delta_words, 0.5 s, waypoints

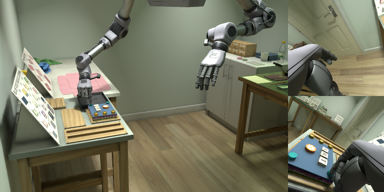R -302 548 1441, 12 93 -34, 13 -35 -93, 0, tips 22 44 81, 21 49 125, 5 44 75, -11 40 66, -27 37 60. L 257 330 1088, 0 100 0, 64 0 77, 96, tips 15 12 123, 26 -105 124, 5 -106 125, -16 -106 122, -40 -102 103. Base. Camera 595, 0 33 94, 100 0 0

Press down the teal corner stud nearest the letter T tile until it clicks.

R right 1 down 1 tipaway 1t501500501i500496499m500500500r500500500l500500500 L right 1 up 1 tipaway 0 B500500500
